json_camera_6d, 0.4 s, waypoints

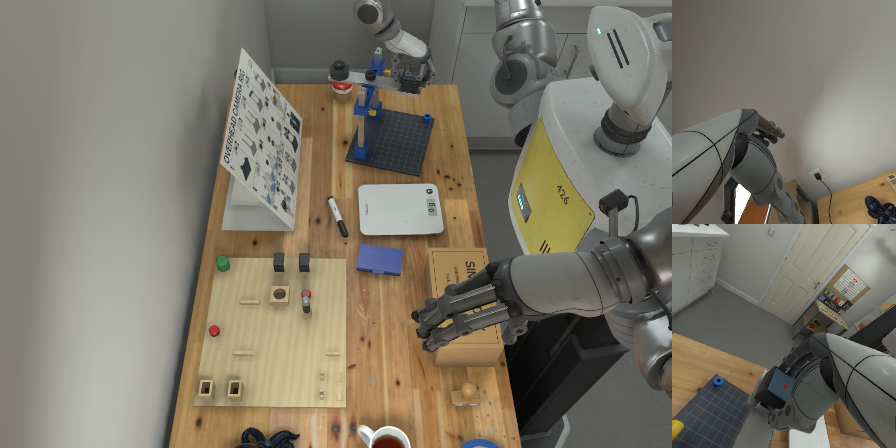R 199 -384 1498, 4 60 80, 96 20 -19, 54, tips 13 15 134, 25 85 136, 7 86 136, -11 43 69. L 147 111 625, -47 61 64, 86 17 48, 104, tips 9 10 133, 25 -112 135, 6 -113 135, -11 -113 131. Base. Camera 1229, 0 -59 -81
{"right": {"position": [0.199, -0.384, 1.498], "rotation": [0.273, -0.777, 0.567, 0.961, 0.196, -0.194], "gripper": 0.054, "thumb": [0.013, 0.015, 0.134], "index": [0.025, 0.085, 0.136], "middle": [0.007, 0.086, 0.136], "ring": [-0.011, 0.043, 0.069]}, "left": {"position": [0.147, 0.111, 0.625], "rotation": [-0.185, -0.778, 0.600, 0.861, 0.167, 0.481], "gripper": 0.104, "thumb": [0.009, 0.010, 0.133], "index": [0.025, -0.112, 0.135], "middle": [0.006, -0.113, 0.135], "ring": [-0.011, -0.113, 0.131]}, "base": [0.000, 0.000, 0.000]}

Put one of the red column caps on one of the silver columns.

{"right": {"position": [0.183, -0.390, 1.458], "rotation": [0.192, -0.793, 0.578, 0.980, 0.131, -0.146], "gripper": 0.053, "thumb": [0.013, 0.016, 0.134], "index": [0.025, 0.085, 0.136], "middle": [0.007, 0.086, 0.136], "ring": [-0.011, 0.043, 0.071]}, "left": {"position": [0.147, 0.110, 0.625], "rotation": [-0.185, -0.778, 0.600, 0.861, 0.167, 0.481], "gripper": 0.104, "thumb": [0.009, 0.010, 0.133], "index": [0.025, -0.112, 0.135], "middle": [0.006, -0.113, 0.135], "ring": [-0.011, -0.113, 0.131]}, "base": [0.000, 0.000, 0.000]}
